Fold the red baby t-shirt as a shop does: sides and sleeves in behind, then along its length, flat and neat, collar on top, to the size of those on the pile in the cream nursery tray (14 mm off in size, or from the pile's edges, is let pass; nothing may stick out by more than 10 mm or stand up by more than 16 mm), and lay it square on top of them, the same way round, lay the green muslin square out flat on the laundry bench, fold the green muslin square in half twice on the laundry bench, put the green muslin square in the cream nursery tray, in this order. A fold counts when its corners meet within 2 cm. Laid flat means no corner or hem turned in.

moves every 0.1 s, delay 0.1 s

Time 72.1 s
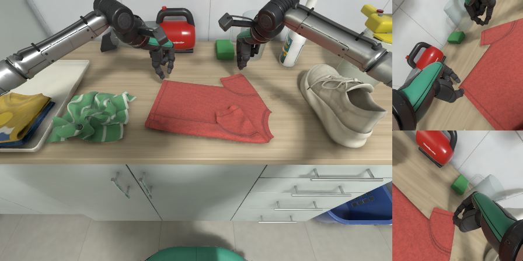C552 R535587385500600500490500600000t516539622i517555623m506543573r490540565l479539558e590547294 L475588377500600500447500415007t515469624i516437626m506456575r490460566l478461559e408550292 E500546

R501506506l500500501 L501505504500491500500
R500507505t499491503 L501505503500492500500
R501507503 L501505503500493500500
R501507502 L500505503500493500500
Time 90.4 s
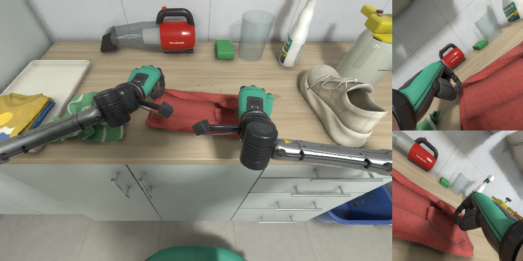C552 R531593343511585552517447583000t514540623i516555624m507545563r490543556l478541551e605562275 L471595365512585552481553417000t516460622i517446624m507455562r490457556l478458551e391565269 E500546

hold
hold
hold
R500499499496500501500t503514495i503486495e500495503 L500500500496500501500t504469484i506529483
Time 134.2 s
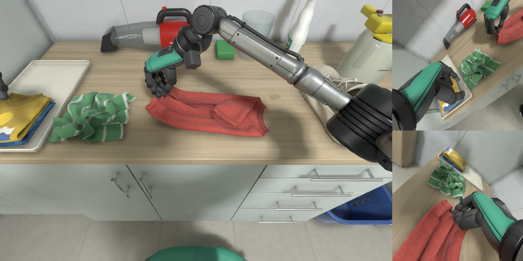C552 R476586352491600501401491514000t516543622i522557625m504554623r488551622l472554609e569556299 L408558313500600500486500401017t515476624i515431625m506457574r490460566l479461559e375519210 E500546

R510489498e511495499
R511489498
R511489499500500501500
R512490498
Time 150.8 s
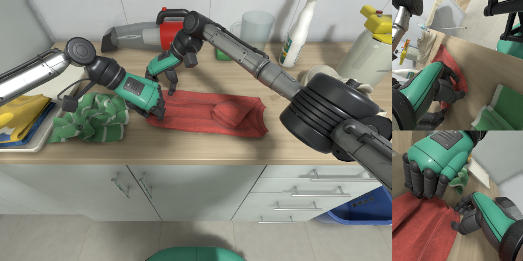C552 R473598366496600500400496501027t514526624i521568625m504569625r488570622l473571609e548553301 L468599341508596525405500530014t515474624i515433626m506457574r490460566l479461559e390555275 E500546

hold
hold
Rt501498501
L500501500
L500502500t500499500
Rt501497501 Lt501499500
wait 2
Rt501501500i500501500r500496500l500497500 Lt501496499i501505499
Rt501510498i500497500m500498500r500495500l500495500 Lt501489497i502511497m500500498r500500498l500500498
Rt502518495i500492498m500496499 Lt502483495i503518495m500500497r500500497
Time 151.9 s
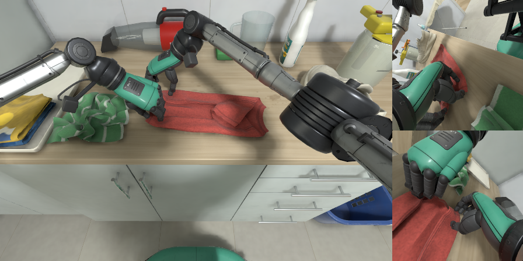C552 R473598366496600500400496501027t515526625i521569625m504569625r488568622l473570609e548553301 L468599341508596525405500530011t515471624i515435625m506457574r490460566l479461559e390555275 E500546

Rt502523492i500489497m500494498r500497500l500497500 Lt501484495i502516495m500500497l501500497
Rt502517494i500491497m500494498r500498500l500498500 Lt501486495i502513495m500500497r500500497
R500500500i500494499r500498500l500498500 Lt501488496i502511496m500500497r500500497l501499498
Rr500498500l500498500 Lt501487495i502512495m500500497l500500498
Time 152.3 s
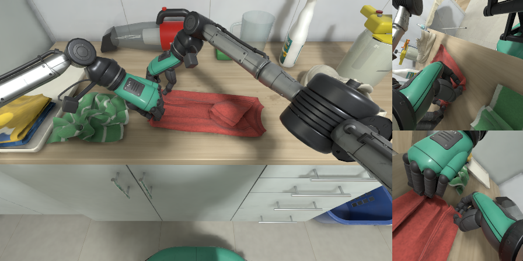C552 R473598366496600500400496501003t516544619i521561623m504563623r488564622l472566609e548553301 L468599341508597525405500530000t516461621i517445622m506457570r490460563l479461556e391555275 E500546

R500500500t501507498i500493499m500497500r500498500l500498500 Lt501486495i502513495m500500497r500500497l500500498
Rt501508497r500497500l500497500 Li502514494m500500497l500500498
Ri499492498m501496500 Lt502485495m500500497r500500497l500499498
Rt501509496i499491497m501496499r500497500l500497500 Li503515494m500500497l500499498
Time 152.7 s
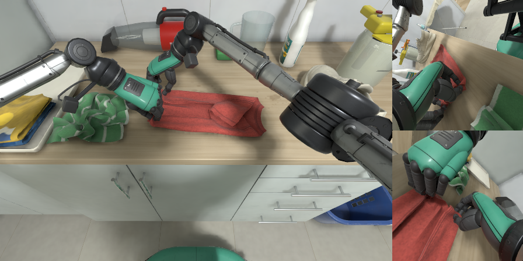C552 R473598366496600500400496501002t516544620i521561624m504562624r488561622l472563609e548553301 L468599341508597525405500530000t516461622i517445623m506457566r490460559l479460554e391555275 E500546

Lr500499498l500499498
Rt501510496m500496499 Lt502485494i503516494m500499498
Rr500499500 Lt501484494l500499499
Ri500491497l500499500 Li502517493m500499499r499499499l500499499
Rt501511496r500499500 Lt501483493m500499499
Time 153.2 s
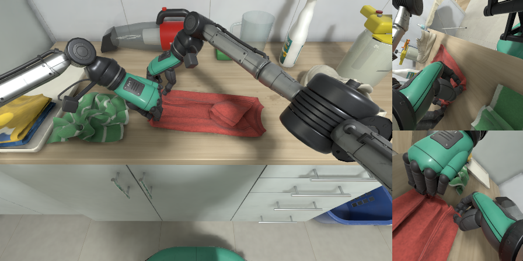C552 R473598366496600500400496501001t516544620i521561624m504561624r488558622l472560609e548553301 L468599341508596525405500530000t516461622i518445624m506456563r491459557l478459552e390555275 E500546

Ri500490497 Lt501482493i501517492r499499499
Rm500496498 Lr500498499
Rr500499500l500499500
Rt501511495m500495498 Li496515493
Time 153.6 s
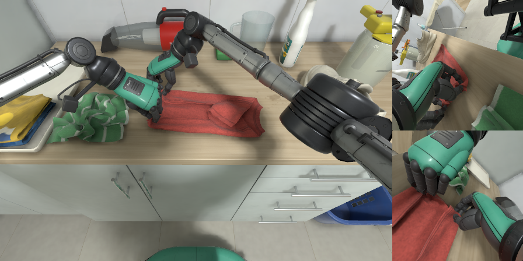C552 R473598366495600500400495501001t516545621i521561625m504561625r488557622l472559609e548553301 L468599341508596525405500530000t516460623i524447624m506455562r490458556l478458551e390555275 E500546

Ri499489496
Li496515493
hold
Li498517492
hold
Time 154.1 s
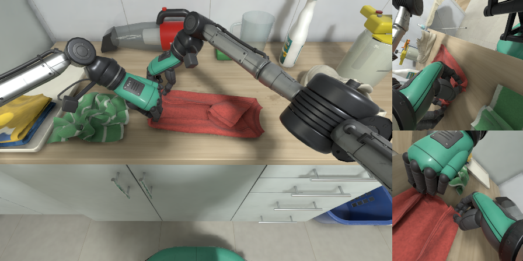C552 R473598366496600500400496501001t516545621i521561625m504560624r488557622l472558609e548553301 L468599341508597525405500530000t513460622i520447624m506455562r490457556l478458551e391555275 E500546

Lt505483493
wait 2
R500499500 L499500500
R500497500 L500499500
R500496501 L500497500
R499495501 L500495499
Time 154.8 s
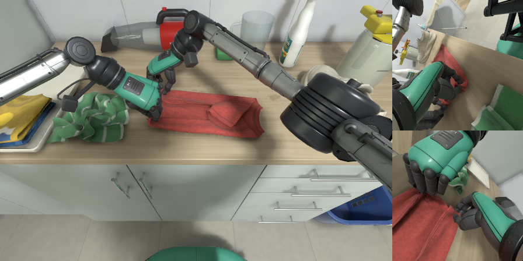C552 R473598366496600500400496501001t516545621i521561625m504560624r488557622l472558609e548553301 L468598341508597525405500530000t513460622i521447624m506455562r490457556l478458551e390555275 E500546

R499494500 L500493499
R500493500 L501492499
R501492500501501500500 L501491499
R501491500 L501491499500498501500
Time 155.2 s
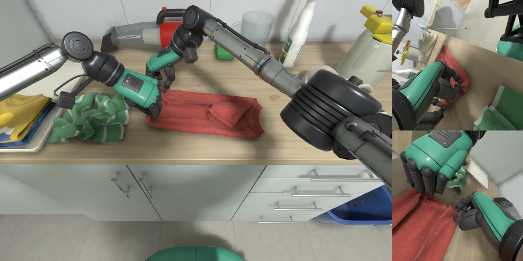C552 R473595366496600500400496502001t516545621i521561625m504560624r488557622l472558609e548551301 L468595340508597525405500530000t513460622i521447624m506455562r490457556l478458551e390554275 E500546

R501491501500502501500 L502491499499497502500e498493502
R502491502500503501500e508496502 L503491497499496502500
R503491501500503501500 L504490496499495502500
R504490501500503501500 L505489497499495501500
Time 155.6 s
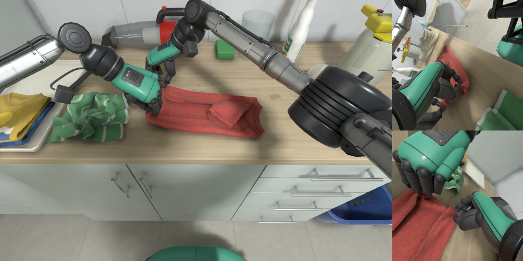C553 R474591367495600501400495505001t516545621i521561625m504560624r488557622l472558609e551550302 L469591339504597524403498526000t513460622i521447624m506455562r490457556l478458551e390551276 E500546

R504490501500503502500 L506489497499496501500
R504489501500503502500 L507489497499496502500
R506489500500502502500 L508489497499496503500
R509489500500502502500 L509489497500497503500
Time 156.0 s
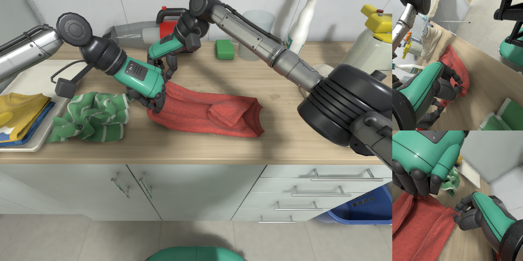C552 R476586367492600501401492509001t516545621i521561625m504560624r488557622l472558609e554550302 L472586338500597523402496519000t513460622i521447624m506455562r490457556l478458551e390550277 E500546

R510489499 L510489498500497502500
R510489498500502501500 L511489498500497502500
R510489497500502502500 L511489498500498502500
R511491498 L510490498500498502500
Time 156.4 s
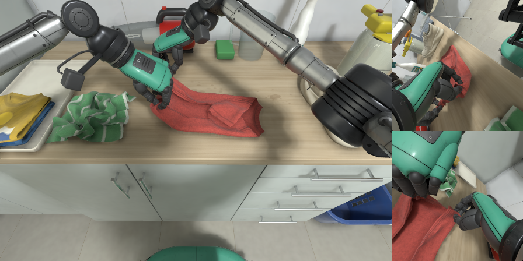C552 R480581367490599502401490512001t516545621i521561625m504560624r488557622l472558609e560550302 L476582337496597523401492515000t513460622i521447624m506455562r490457556l478458551e392548280 E500546

R511492498500501501500 L509491499500498502500
R508492498500501501500 L508493499500498502500
R505495499 L505496499
hold
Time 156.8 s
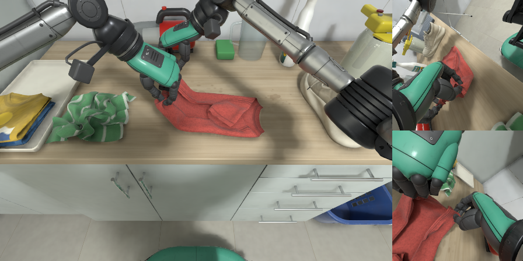C552 R484578366488599502402488514001t516545621i521561625m504560624r488557622l472558609e565550301 L480578337492597522401489512000t513460622i521447624m506455562r490457556l478458551e395547283 E500546

hold
hold
R504497499500500501500 L504497499
R508495498 L507494498
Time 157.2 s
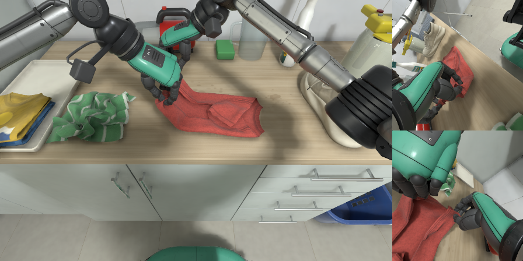C552 R484578366488599502402488513001t516545621i521561625m504560624r488557622l472558609e565550301 L480578337492597522401489512000t513460622i521447624m506455562r490457556l478458551e395546283 E500546

R511494498500501501500 L510492498501500501500
R511493498 L511492498501500502500
R513492498500500502500 L512492497
R513492497 L513492497501500501500
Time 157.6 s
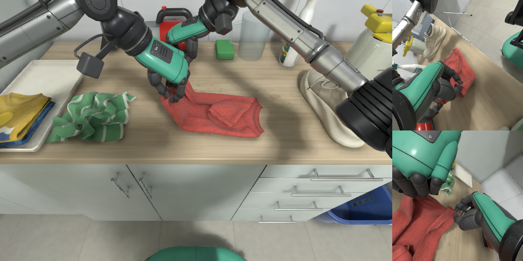C552 R489575365486599502402486514000t516545621i521561625m504560624r488557622l472558609e569550300 L484575336491597523401488512000t513460622i521447624m506455562r490457556l478458551e398545286 E500546

R515494497500500501500 L515493497501500502500
R516495497500500502500 L516494497
R518497497e517500494 L518496497501500501500e511494509
R519498497500501501500 L518498496501500502500
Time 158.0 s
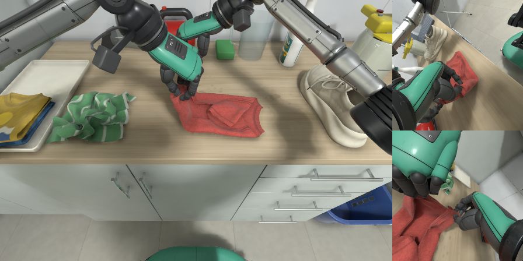C552 R495573364483599502402483514000t516545621i521561625m504560624r488557622l472558609e575551299 L491572335489596524402485511000t513460622i521447624m506455562r490457556l478458551e402544290 E500546

R519498497500500502500 L520498496501500502500
R520500496 L522499496501499501500
R522500496500500501500 L522500496501499502500
R523500497500500501500 L523500496501500502500
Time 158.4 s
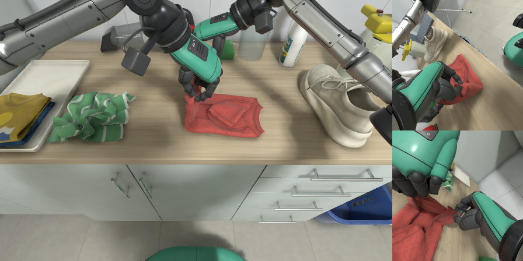C552 R504572362481598503403481514000t516545621i521561625m504560624r488557622l472558609e582552296 L500572333486596525402483510000t513460622i521447624m506455562r490457556l478458551e409542294 E500546

R522500497500500501500 L523500496502500502500
R521501496500500502500 L523501496
R521503496 L522502496501499501500
R521505497500500501500 L521505496
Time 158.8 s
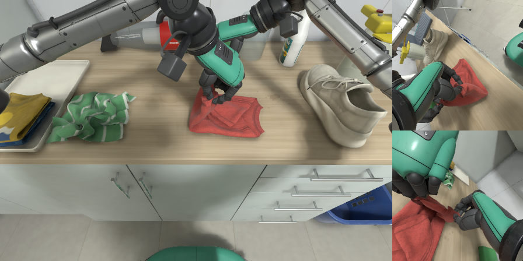C552 R513573361479598504403479514000t516545621i521561625m504560624r488557622l472558609e589554292 L510572332483595527403480510000t513460622i521447624m506455562r490457556l478458551e417542298 E500546

R520508497 L521508496500500501500
R519510497500500501500 L520511497500500501500
R518512497500500502500 L518512497501500501500
R516512497 L516512497501500501500
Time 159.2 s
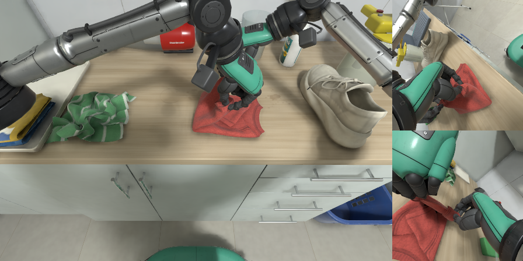C552 R522577360477597504404477515000t516545621i521561625m504560624r488557622l472558609e595556287 L519576331481594527403478509000t513460622i521447624m506455562r490457556l478458551e426542301 E500546

R509507498 L510507498
L503502499
hold
R499500500
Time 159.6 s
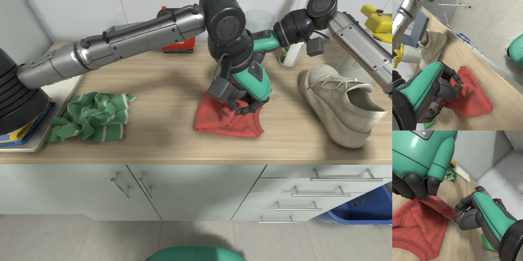C552 R525579359476597504404476515000t516545621i521561625m504560624r488557622l472558609e597558285 L522579330480594527403477509000t513460622i521447624m506455562r490457556l478458551e430543302 E500546

hold
hold
R504502499 L504502499500500501500
R508505499500500501500 L508505498
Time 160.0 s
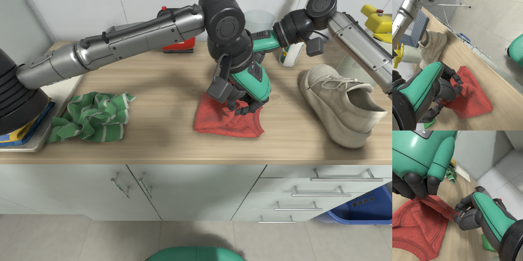C552 R526579359477597504404476515000t516545621i521561625m504560624r488557622l472558609e597558285 L522579330480594527403477509000t513460622i521447624m506455562r490457556l478458551e429543302 E500546

R510507498 L511507498499499501500
R511508498500500501500 L512509497e511499502
R511508498 L512509498500500501500
R510509498500500501500e507500494 L511509498500500501500
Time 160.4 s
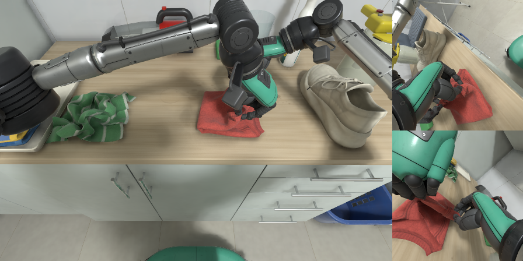C552 R530583359475597504404475514000t516545621i521561625m504560624r488557622l472558609e599559283 L527583329478594526403475508000t513460622i521447624m506455562r490457556l478458551e434543303 E500546

R509509498 L509509498
R508509499 L508509498499500500500
R507508499 L507508498
R507508499 L507508498
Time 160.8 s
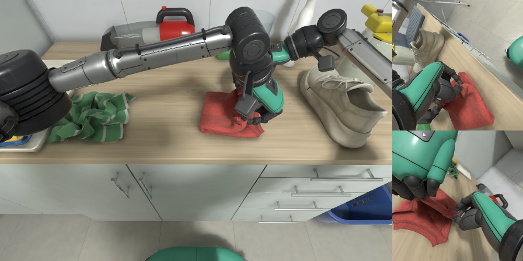C552 R534587358474597504404474514000t516545621i521561625m504560624r488557622l472558609e601560280 L531587329477594525404474509000t513460622i521447624m506455562r490457556l478458551e438545303 E500546

R505507499 L506507499
R504506499 L504506499499500500500
R503505499 L502505500
R501504499 L501504500
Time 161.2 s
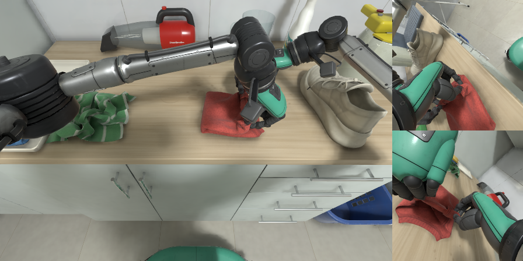C552 R536590358474597504405474515000t516545621i521561625m504560624r488557622l472558609e602561279 L533590328477594524404474509000t513460622i521447624m506455562r490457556l478458551e440546303 E500546

R500502499 L501502500
hold
R500500500
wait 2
R500501500 L500501499
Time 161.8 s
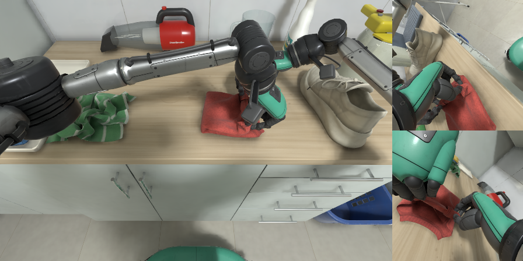C552 R536591358474597504404474515000t516545621i521561625m504560624r488557622l472558609e602561279 L534591328477594524404475509000t513460622i521447624m506455562r490457556l478458551e441547303 E500546

R500502500 L500503499
R500503499 L500503500
R501502499 L501502500
R501501500500500499500 L501501499500500499500t504484494i498515493
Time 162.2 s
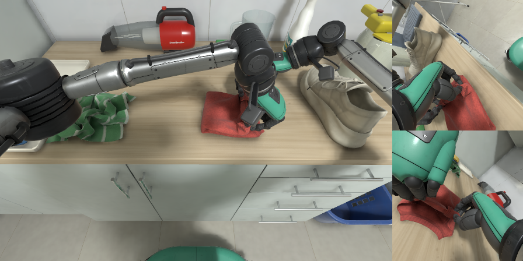C552 R536592358474597504404474514000t516545621i521561625m504560624r488557622l472558609e602561279 L534592328477594524404474509000t513460622i521447624m506455562r490457556l478458551e441547303 E500546

R501500500500500498500t501510496i500489497 L501500499499501498500
R502499499500500498500t501509497i500490497m500496499 L501499500499501498500t505489497i500510496m500501503r500501502l500501501
R502499499499500498500t501508497 L502499500500500498500t506499500i500501499m500501507r500501504l501501503
R502499500499500498500t500503499i499493498m500498500r500501500l500501500 L503500499500500498500t505507502i499493501m500500507r500504507l501502507
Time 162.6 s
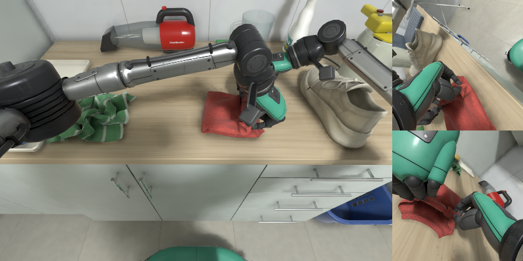C553 R537592357477597504404477515000t516545621i521561625m504559624r488557622l472558609e602561279 L534592328480595524403477510000t510460623i517446624m506456564r490457557l478459551e441548302 E500546

R502499500500500497500t499494501i499498499m500501500r500504500l500504500 L502500499500501498500t505507502m500501508r500502508l500501505
R502499500t499486503i500503500m500505501r500508500l500508500 L502499499500501498500t503510501i498490501l500501502
R502499499500500498500i500503501m500503501r500505500l500505500 L502499499499500497500t501505501i499495501m500501504l500500502
R502500499499500498500t500487502i500507501m500506501r500507500l500507500 L502499500499500497500t500505500i499495500
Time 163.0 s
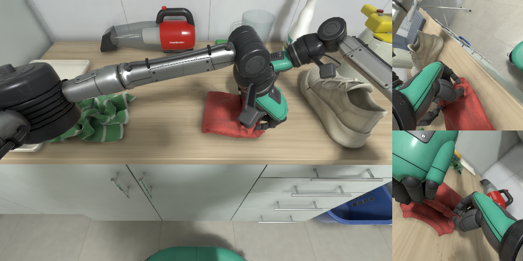C553 R538592357480598503403480515010t515536623i521561625m504562625r488562622l472564609e602560279 L536592328483596524403480511006t515469624i515438625m507457573r490460565l478460557e440549302 E500546

R501500500499500497500t500493501m500504500 L501499500500501498500r500500501
R500499500500500496500 L500499500500501497500i500498500l500500501
R499496500500500496500 L499497500499501496500
R499494500499500496500 L498495500499500496500
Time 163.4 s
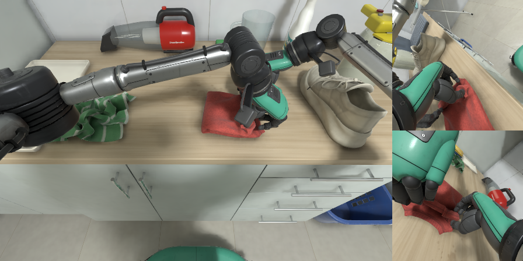C553 R539592357485599503402485515024t515527625i521567626m504566625r488567622l472569609e602559280 L536592328488597523402485512011t515472624i515435625m507457574r490460566l478460559e439550302 E500546

R498492500499500496500 L498493500500500496500l501501501
R499491500499500495500 L499491500500501496500
R499489500500500495500 L499489500499501496500
R498488500500500496500 L498489500499501497500
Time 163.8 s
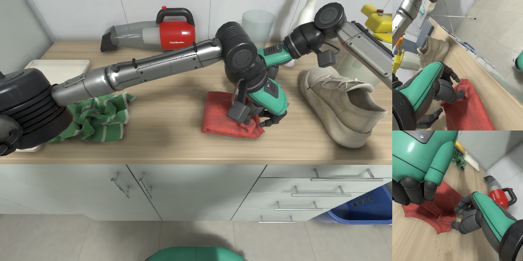C552 R539588357492600501401492515025t515527625i521567626m504566625r488567622l472569609e601557282 L536588328494597522401491513011t515472624i515434625m507457574r490460566l479461560e436551301 E500546

R498489500499500496500 L497489500499501497500
R499493500499500497500 L498492500
L499497500500500499500
hold
